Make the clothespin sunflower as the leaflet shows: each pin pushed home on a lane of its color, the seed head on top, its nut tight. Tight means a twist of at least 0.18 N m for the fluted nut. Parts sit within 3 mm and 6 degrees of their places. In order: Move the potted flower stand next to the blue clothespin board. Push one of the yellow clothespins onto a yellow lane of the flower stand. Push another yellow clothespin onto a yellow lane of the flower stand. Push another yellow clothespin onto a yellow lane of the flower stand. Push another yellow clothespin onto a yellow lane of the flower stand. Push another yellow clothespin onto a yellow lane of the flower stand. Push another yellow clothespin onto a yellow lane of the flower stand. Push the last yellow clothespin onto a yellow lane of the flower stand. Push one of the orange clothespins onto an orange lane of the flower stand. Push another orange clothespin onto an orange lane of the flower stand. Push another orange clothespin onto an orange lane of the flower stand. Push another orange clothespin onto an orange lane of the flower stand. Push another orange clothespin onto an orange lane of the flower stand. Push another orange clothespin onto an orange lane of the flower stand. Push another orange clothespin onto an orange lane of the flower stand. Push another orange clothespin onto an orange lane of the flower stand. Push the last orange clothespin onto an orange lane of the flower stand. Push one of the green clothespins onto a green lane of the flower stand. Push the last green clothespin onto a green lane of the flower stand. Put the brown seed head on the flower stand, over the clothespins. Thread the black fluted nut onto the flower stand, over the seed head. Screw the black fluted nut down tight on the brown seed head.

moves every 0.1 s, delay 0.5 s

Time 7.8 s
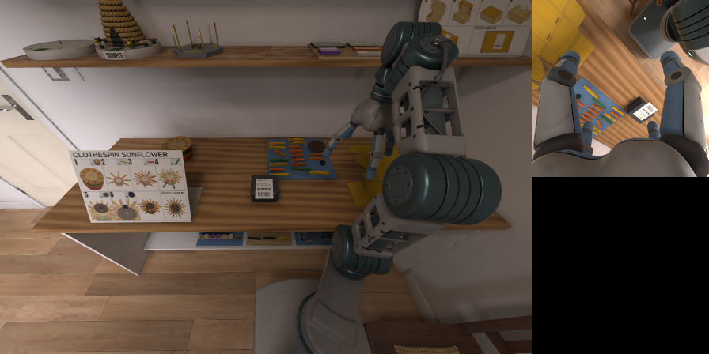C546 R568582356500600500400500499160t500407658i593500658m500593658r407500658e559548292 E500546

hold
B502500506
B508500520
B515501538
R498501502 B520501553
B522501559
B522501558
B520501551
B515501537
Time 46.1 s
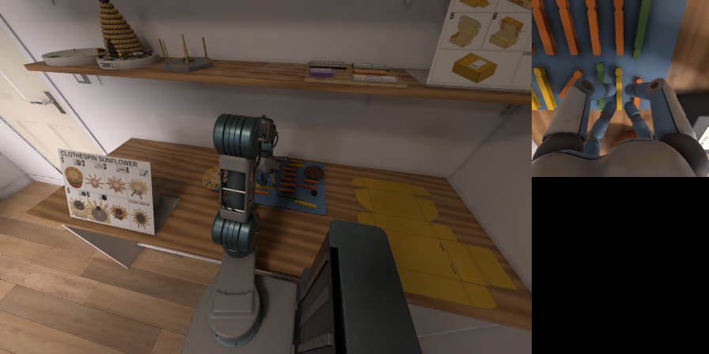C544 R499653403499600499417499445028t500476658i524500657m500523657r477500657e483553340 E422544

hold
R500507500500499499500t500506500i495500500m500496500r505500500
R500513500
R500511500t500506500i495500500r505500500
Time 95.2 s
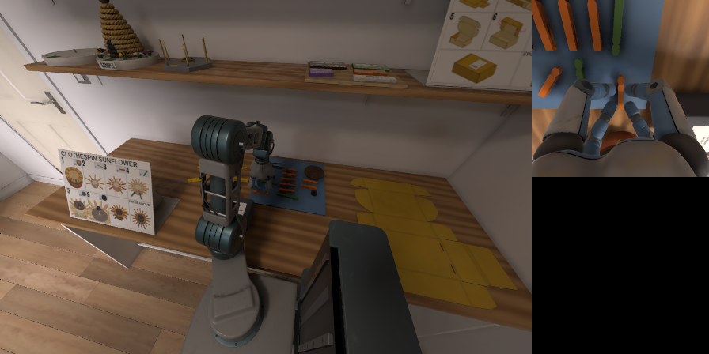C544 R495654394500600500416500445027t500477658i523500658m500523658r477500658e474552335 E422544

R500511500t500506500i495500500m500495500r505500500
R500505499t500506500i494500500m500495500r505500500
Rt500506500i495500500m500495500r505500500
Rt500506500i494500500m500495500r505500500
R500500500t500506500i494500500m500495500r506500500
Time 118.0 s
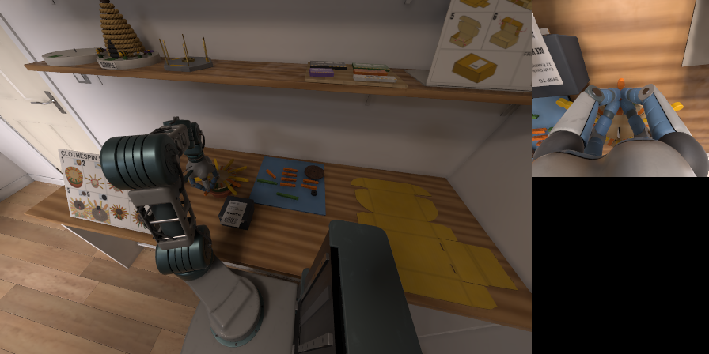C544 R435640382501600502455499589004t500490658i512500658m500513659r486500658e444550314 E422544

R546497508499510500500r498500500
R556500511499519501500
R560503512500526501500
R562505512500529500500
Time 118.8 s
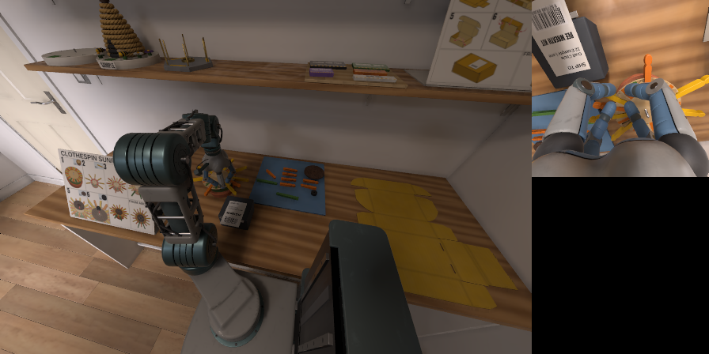C544 R454635386501600501470499595028t500476658i523500658m500523658r476500658e450550316 E422544

R561509512501529500500
R561511512501529500500
R560511512500529500500
R560512512500529500500
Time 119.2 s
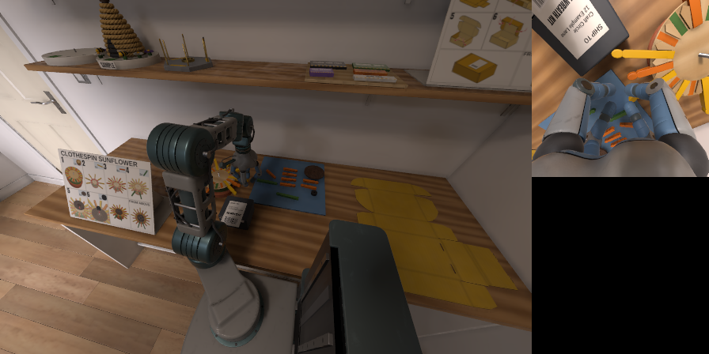C544 R481638391500600500513500599028t500476658i523500658m500523658r476500657e459551325 E422544

R560512512500528499500
R560512512500526499500
R556512511501520500500
R549512510501512500500
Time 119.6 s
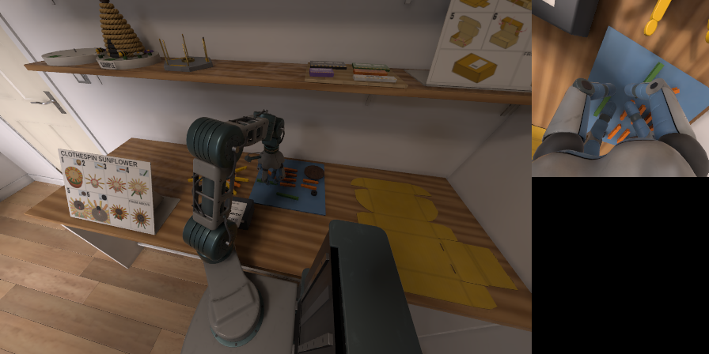C544 R507642396500600500554500584028t500476658i523500658m500523658r476500657e474554336 E422544

R536513507
R520515505501501499500
R508512502
R502506500
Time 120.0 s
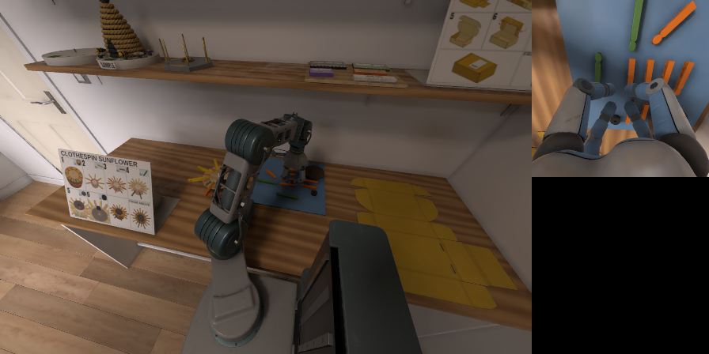C544 R534647401500600499584501555028t500476658i523500658m500523658r476500657e491562347 E422544

hold
hold
hold
hold
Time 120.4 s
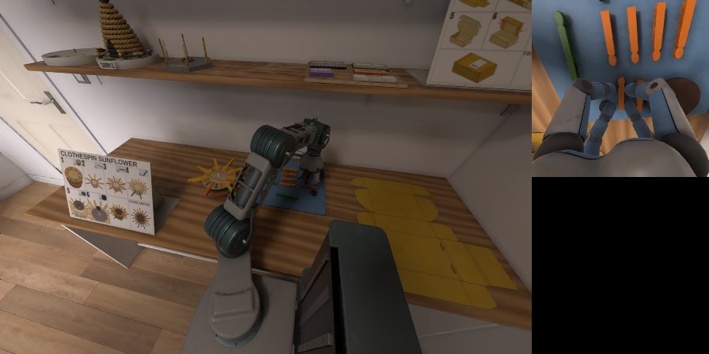C544 R550653404499600499589501545028t500476658i523500658m500523658r476500657e504568352 E422544

R499506500t500505500i495500500m500495500r505500500
R499512500500499500500
R500511500t500505500i495500500m500495500r505500500
R500506500t500506500i494500500m500495500r505500500
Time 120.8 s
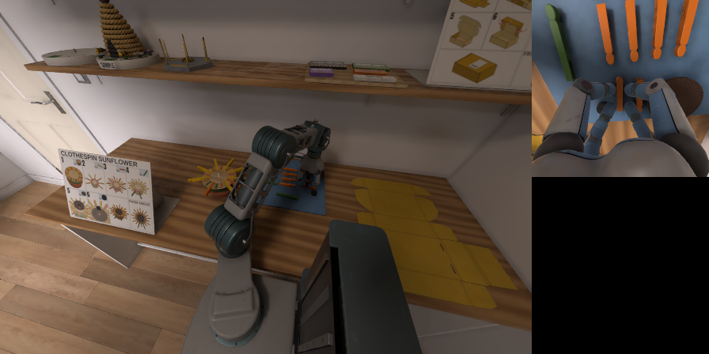C544 R550654405500600500589500545028t500476658i523500658m500523658r476500657e505569353 E422544

Rt500505500i495500500m500495500r505500500
Rt500506500i494500500m500495500r505500500
Rt500506500i494500500m500495500r505500500
Rt500506500i494500500m500494500r505500500
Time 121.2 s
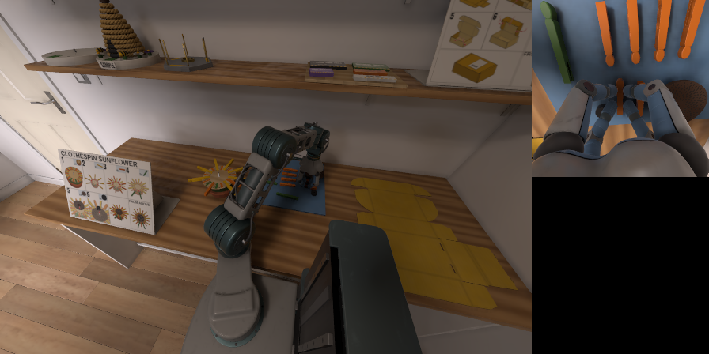C544 R550658404500600500589500546020t500480658i520500658m500519658r480500658e505570353 E422544

Rt500506500i494500500m500494500r506500500
Rt500505499i495500499m500498499r502500499
Rt500506496i491500495m500491495r509500495
Rt500510493i484500490m500484490r515500490
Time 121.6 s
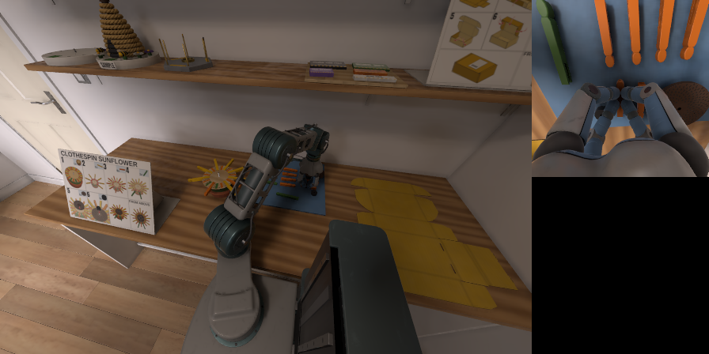C544 R550658405500600500589500546009t500486658i514500658m500514658r485500658e505570353 E422544

Rt500513491i480500487m500479487r520500488
hold
hold
R499490500
R496477501
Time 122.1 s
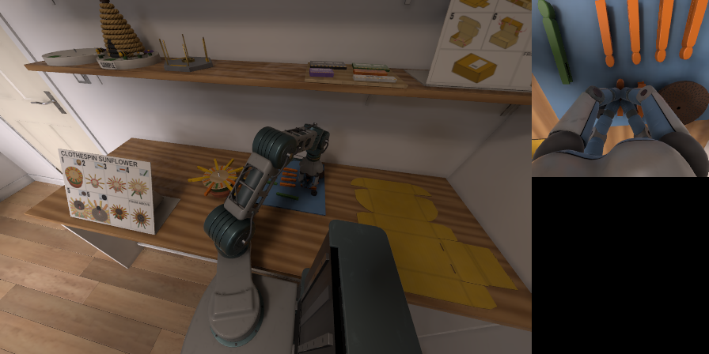C544 R550658405500600500589500546005t500489659i512500659m500513659r486500659e505570353 E422544

R485464503500502500500
R471459505499503500500
R455465509499506500500
R444476512500509500500
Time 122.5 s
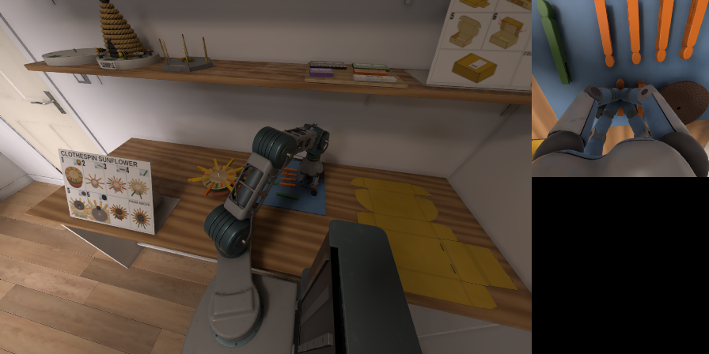C544 R550658405500600500589500546005t500489658i511500658m500513659r486500658e505570353 E422544

R437485513500510500500
R435489512499511500500
R435492513499511500500
R435494513500511500500
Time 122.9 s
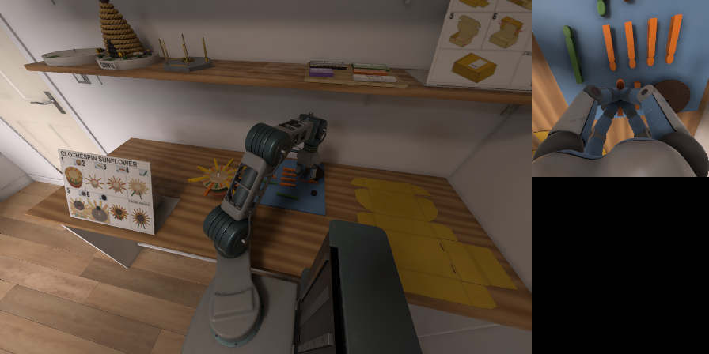C544 R544645406500600500590500544005t500489658i511500658m500513659r486500658e499565351 E422544

R435494513500511500500
R435495513500511500500
R434496514499511500500
R433496513499511500500
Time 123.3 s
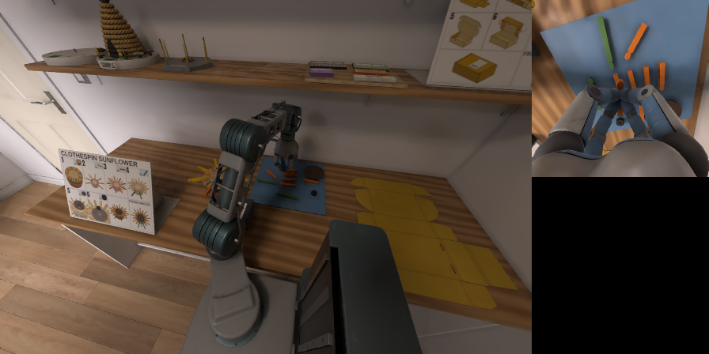C544 R518637411501600500595500530005t500489658i511500658m500513659r486500658e483561349 E422544

R434496513500511500500
R435497513501511500500
R435497513500509500500
R435497513500506500500
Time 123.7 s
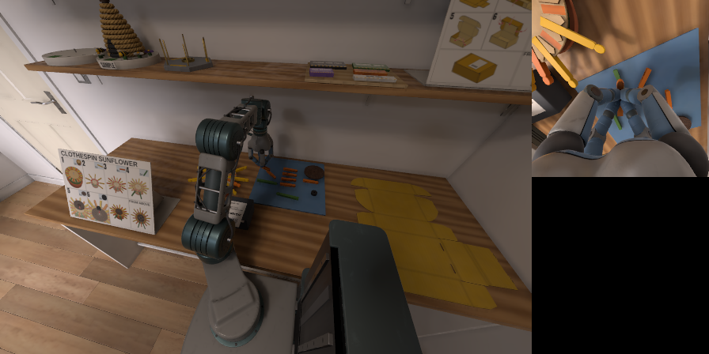C544 R490634417501600499599499513005t500489658i511500658m500513659r486500658e469560349 E422544

R437498513
R440499512
R448505511
R457513510
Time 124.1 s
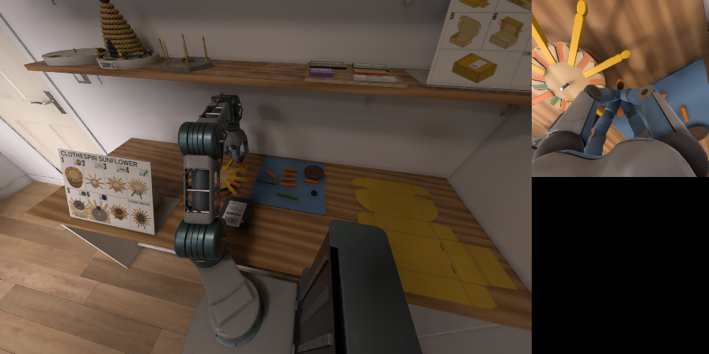C544 R461632423501600499600499496005t500489658i511500658m500513659r486500658e456563352 E422544

R472518507e478525509
R487519504e479523502
R496513502
hold
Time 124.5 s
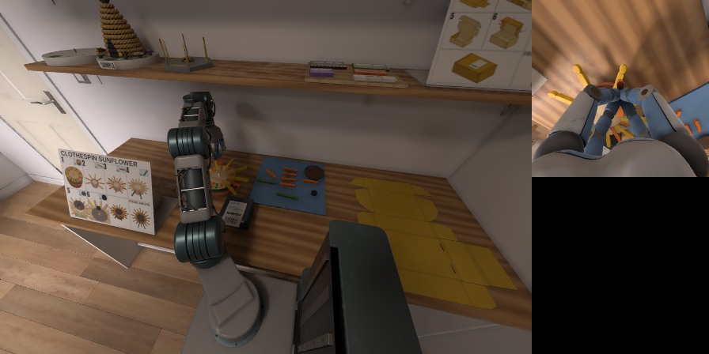C544 R434632428502600498600498491005t500489658i511500658m500513659r486500658e444570358 E422544

hold
hold
R499500499
hold
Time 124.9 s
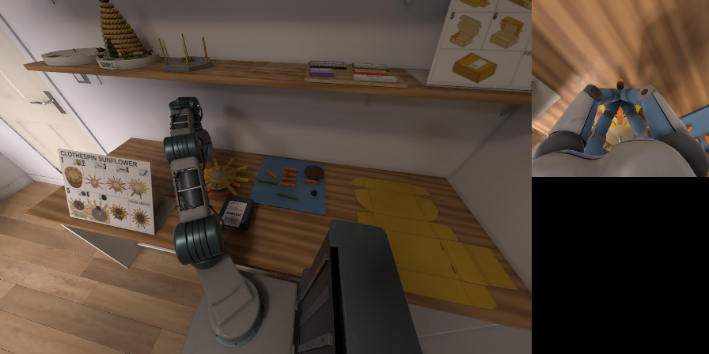C544 R421639430501600498600499491005t500489658i511500658m500513659r486500658e436580362 E422544

Rt500511494i484500491m500483490r517500491
R502500498501500500500t500509495i487500492m500485491r514500492
R503500496t500508496i488500493m500487493r513500493
R504500493501500499500i490500494m500488493r511500494
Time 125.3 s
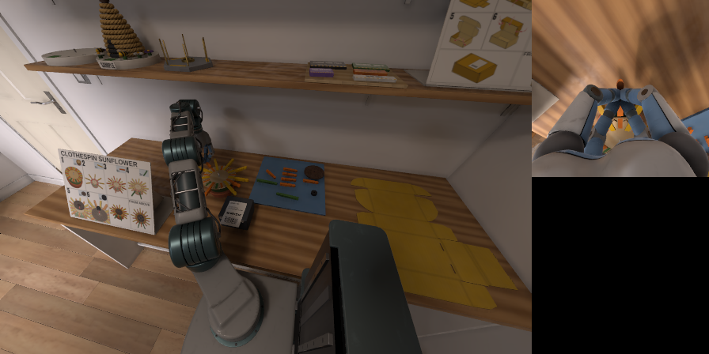C544 R421640431501600498600499491005t500489658i511500658m500513659r486500658e435581362 E422544

R506501492t500507497i491500495m500489494r510500495
R508500491t500506497m500490495
R508499489r509500495
R509500489i492500496m500491495
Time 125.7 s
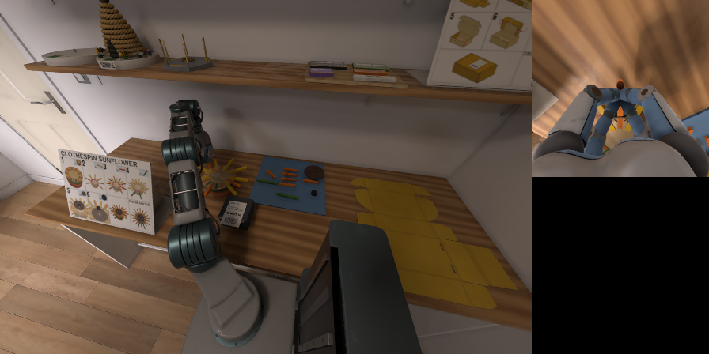C544 R421640430501600499600499491005t500489658i511500658m500513659r486500658e434581361 E422544

R509500489r509500496
R507500490
R506500492i493500496m500491496r508500496
R504499495
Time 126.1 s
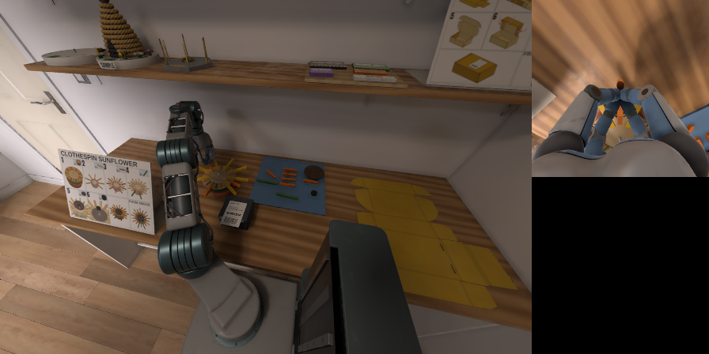C544 R423640427502600500600498491005t500489658i511500658m500513658r486500658e433579357 E422544

Rt500505498
R501500499
hold
hold
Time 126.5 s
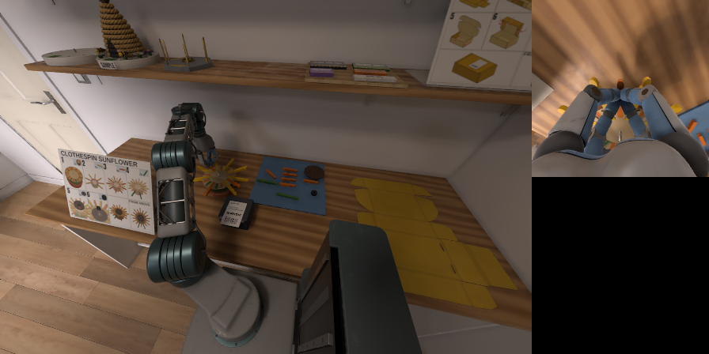C544 R427640423502600500600498491005t500489658i511500658m500513658r486500658e434578351 E422544

hold
R500499499t500504498i494500497m500492496r507500496
R500497499t500499498i500500498m500498497r501500497
R503491499t500491500i508500500m500506499r494500499
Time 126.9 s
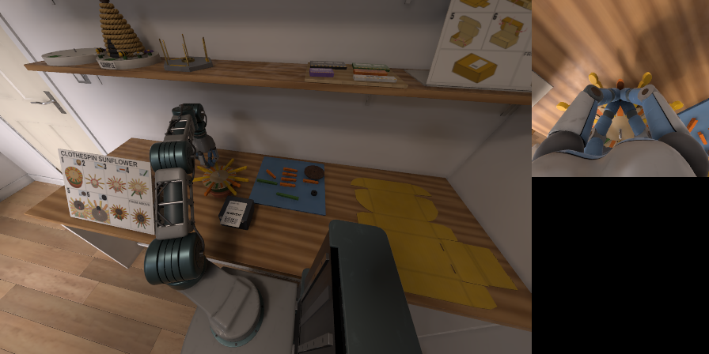C544 R428640422502600500600498491005t500489658i511500658m500513658r486500658e434577350 E422544

R509485499t500488500i512500500m500510499r490500500
R525486499500499500500
R541490499499496500500t500494500i507500500
R554495498499492501500
R561499497500488501500
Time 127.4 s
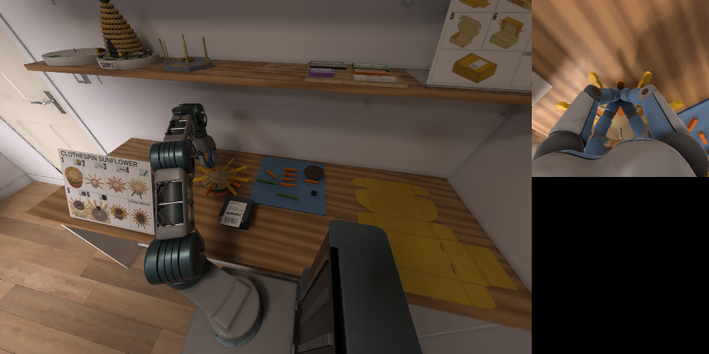C544 R428640422502600500600498491005t500489658i511500658m500514658r486500658e434577350 E422544

R563501496500486500500
R563503496500485500500
R562506497500485501500
R562508497500485501500
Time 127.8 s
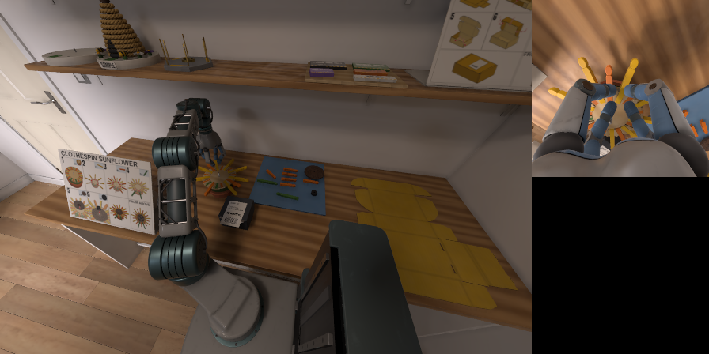C544 R438634421502600500600498494026t500477658i522500658m500522657r477500658e439572350 E422544

R562510497500485500500
R562513497499485500500
R561515497500485500500
R561517497500485500500
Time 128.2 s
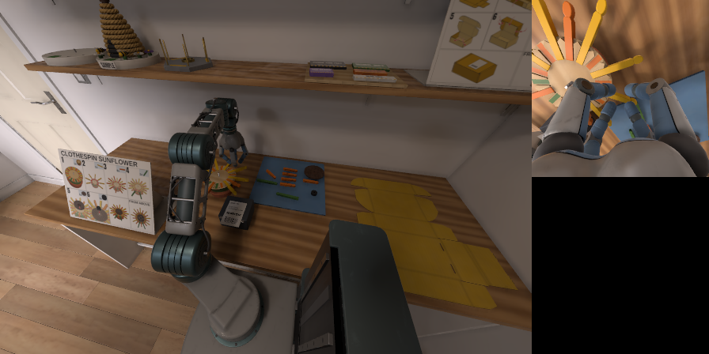C544 R465635420501600500599499514028t500476657i523500657m500523657r476500658e452569349 E422544

R560518496500486500500
R558518497500487500500
R553515498500491500500
R544514498501496500500
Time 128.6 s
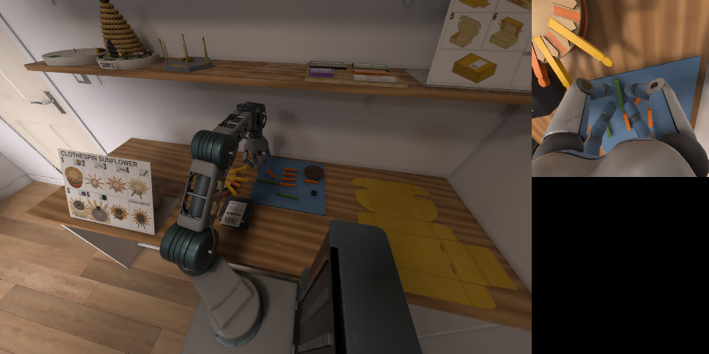C544 R492639418500600500593500536028t500476657i523500657m500523657r476500658e466570351 E422544

R528515499
R514515499
R504509500500500499500
R501504499
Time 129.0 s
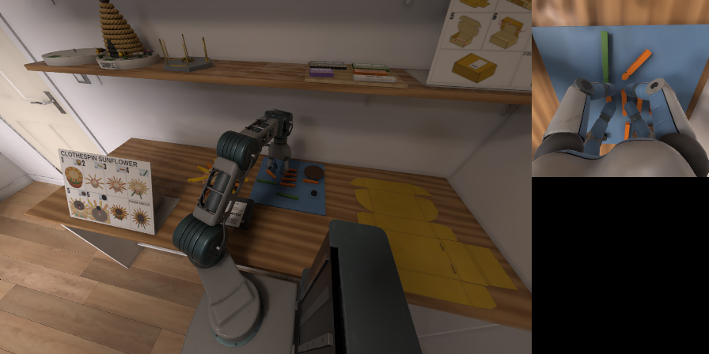C544 R517647417500600499583501555028t500476657i523500657m500523657r476500658e481574355 E422544

hold
hold
R500506500t500505500i495500500m500495500r506500500
R500512500
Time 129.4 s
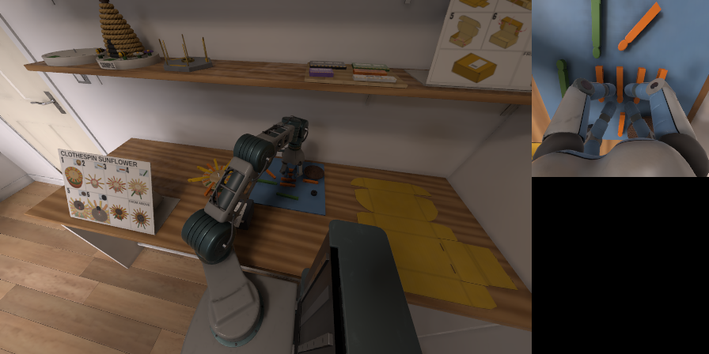C544 R531653417499600500581500558028t500476657i523500657m500523657r476500658e490578358 E422544

R500511500t500505500m500495500r506500500
R500505500t500505500i495500500m500495500r506500500
R500502499t500505500i495500500m500495500r506500500
Rt500505500i495500500m500495500r506500500
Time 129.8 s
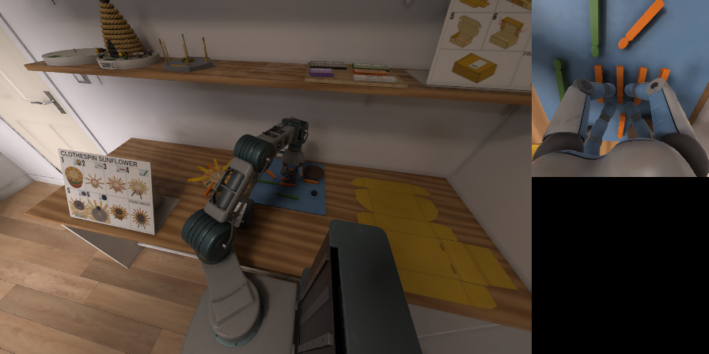C544 R531654416500600500581500558028t500476657i523500657m500523657r476500658e490578358 E422544

Rt500505500i495500500m500495500r506500500
Rt500505500i495500500m500495500r501500499
Ri499500500m500495500
Rt500501499m500494499r499500499
